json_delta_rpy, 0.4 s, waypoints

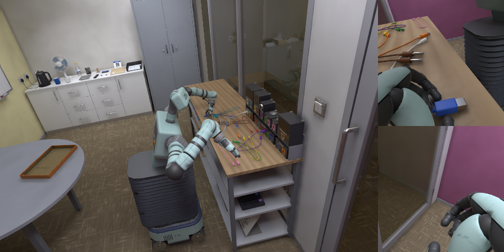R 426 -478 244, 52 6 -85, 10 -99 0, 15, tips 14 20 90, 14 59 92, 6 36 62. L 455 456 4, -58 -9 -81, -15 99 0, 16, tips 14 -20 91, 14 -59 92, 5 -37 62. Base. Camera 111 -1444 1013, 8 87 -49, 98 -16 -13

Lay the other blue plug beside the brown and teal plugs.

{"right": {"position": {"x": -0.1, "y": 0.0, "z": 0.1}, "thumb": {"thumb_x": 0.2, "thumb_y": -0.6, "thumb_z": 0.2}, "index": {"index_x": -0.1, "index_y": 0.5, "index_z": 0.0}, "middle": {"middle_x": 0.0, "middle_y": 0.0, "middle_z": 0.1}}, "left": {"position": {"x": 18.2, "y": -11.3, "z": 79.4}, "rotation": {"roll": 0.3, "pitch": 0.3, "yaw": 9.6}, "grip": 0.20, "thumb": {"thumb_x": 0.1, "thumb_y": -0.4, "thumb_z": 0.0}, "index": {"index_x": 0.1, "index_y": 0.2, "index_z": -0.1}, "middle": {"middle_x": 0.0, "middle_y": 0.0, "middle_z": 0.2}}}
